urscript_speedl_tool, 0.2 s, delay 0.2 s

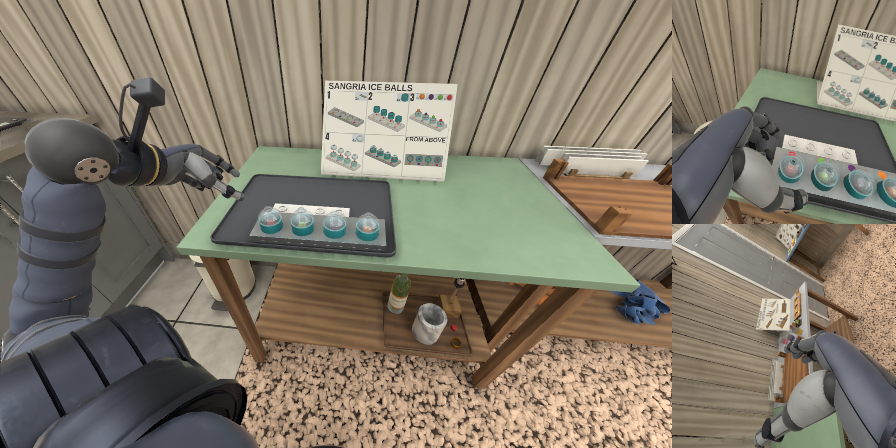R 503 19 23, 13 -7 99, 95 29 -10, 96, tips 15 -12 123, 21 106 124, 4 106 125, -13 107 122, -28 104 102. L -193 254 416, 65 72 25, 36 0 -93, 47, tips 15 -4 124, 15 -89 125, 6 -43 74, -10 -40 66, -21 -39 60. Base. Head 34 41. Camera 447, 0 65 76, 100 0 0

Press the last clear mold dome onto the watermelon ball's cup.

halt
